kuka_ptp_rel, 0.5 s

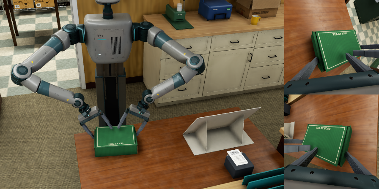R joints 79 41 -118 117 54 -35 90, 499 -83 94, 14 48 -87, 5 -88 -48, 119. L joints 81 40 -121 116 55 -32 89, 502 82 94, 13 -48 -87, -9 -88 48, 120. Torso joints 828. Base. Camera 1879 -45 1339, -81 12 -58, 14 99 2

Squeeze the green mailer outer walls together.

R: PTP_REL {A1 -0.02, A2 1.67, A3 -0.51, A4 0.44, A5 -0.56, A6 0.68, A7 -1.33}
R: GRIP(117.8)
L: PTP_REL {A1 -1.12, A2 1.74, A3 -0.15, A4 -0.08, A5 -1.92, A6 0.71, A7 -0.69}
L: GRIP(118.3)
